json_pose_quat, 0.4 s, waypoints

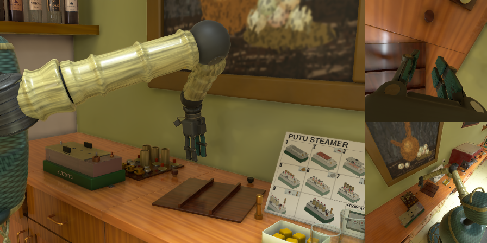R 822 -155 115, 14 1 -99, 99 2 14, 41. Base. Camera -324 -1175 536, 71 68 -19, 69 -72 1
{"arm": {"position": [0.822, -0.155, 0.115], "rotation": [0.046, 0.699, 0.712, 0.053], "gripper": 0.041}, "base": [0.000, 0.000, 0.000]}

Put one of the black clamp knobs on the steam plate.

{"arm": {"position": [0.916, -0.273, 0.095], "rotation": [0.062, 0.697, 0.712, 0.066]}}
